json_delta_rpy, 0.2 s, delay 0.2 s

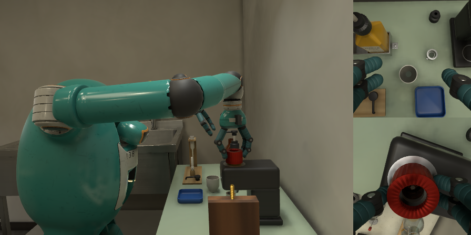R 486 -3 226, 0 1 -100, 93 37 1, 46, tips 0 -32 145, 12 32 146, -12 31 146. L 415 213 268, 49 -3 -87, -7 -100 -1, 69, tips 0 44 145, 12 -43 146, -12 -43 147. Base. Camera 394 -867 460, -10 99 -12, 99 10 -6

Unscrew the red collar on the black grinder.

{"right": {"position": {"x": -0.1, "y": 0.8, "z": 0.1}, "rotation": {"roll": 0.0, "pitch": 0.0, "yaw": 7.1}, "grip": 0.25}, "left": {"grip": 0.56}}
